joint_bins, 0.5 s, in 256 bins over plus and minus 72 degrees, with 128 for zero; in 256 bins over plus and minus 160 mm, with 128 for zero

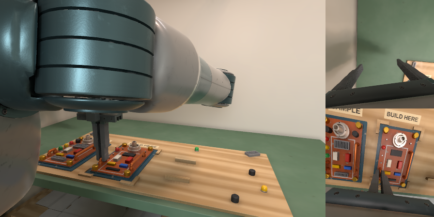R joints 80 26 -84 124 -96 98 106, 458 -68 43, -1 -4 -100, -16 -99 4, 8. L joints 93 23 -89 47 -90 93 -152, 804 276 112, 0 0 -100, 8 -100 0, 128. Torso joints 662. Base. Camera -135 -332 328, 97 13 -20, 14 -99 3

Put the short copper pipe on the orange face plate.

127 128 127 127 126 127 127 1 128 128 128 127 128 128 127 255 128 128 128 128
